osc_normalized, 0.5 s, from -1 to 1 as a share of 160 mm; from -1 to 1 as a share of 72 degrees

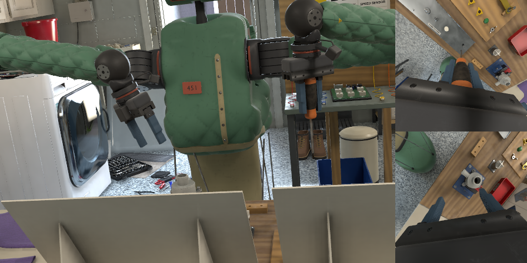R 604 -86 217, -1 34 -94, 64 72 25, 82. L 623 315 275, 0 0 -100, 46 -89 0, 29. Camera 1869 260 584, -95 -17 -27, -14 98 -12

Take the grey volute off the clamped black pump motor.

[0.200, 0.400, -0.187, -0.208, -0.078, 0.418, -0.50, 0.004, 0.365, 0.031, -0.002, -0.001, -0.115, 1.00]
